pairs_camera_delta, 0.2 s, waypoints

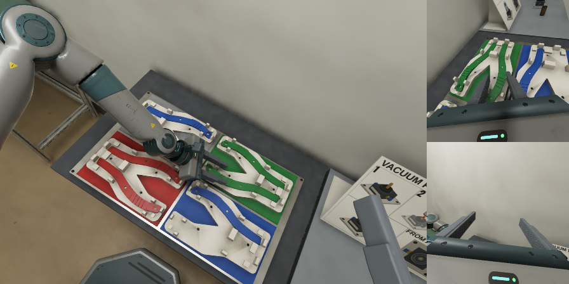R 218 79 257, -1 -85 53, 93 18 31, 128. L 32 105 803, 68 40 62, -8 87 -48, 48. Base. Camera 803, 13 -46 -88

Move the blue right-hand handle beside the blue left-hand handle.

R: position x=+0 y=+0 z=+0 rotation rx=-0.1 ry=+0.0 rz=+0.0 | L: position x=-26 y=-15 z=+1 rotation rx=+2.6 ry=-12.1 rz=-18.9 | base forward=+0 left=+0 turn_left=+0.0
